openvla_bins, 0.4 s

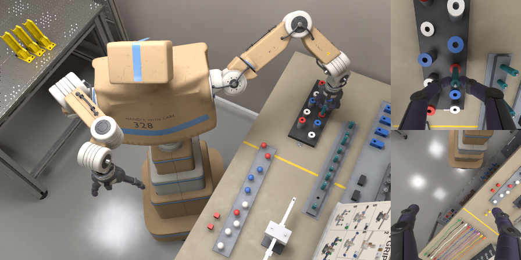R -236 184 1195, 8 49 87, 99 -15 -1, 126, tips 0 -74 146, 0 74 147. L 546 -96 1636, 8 49 87, 88 36 -29, 9, tips 0 12 145, 0 -13 146. Base. Camera 2365, -8 -49 -87

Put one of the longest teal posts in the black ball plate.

128 128 128 128 128 128 255 128 128 128 128 128 128 128 125 123 128 128 128 47 128 139 130 128 115 131 128 128 128
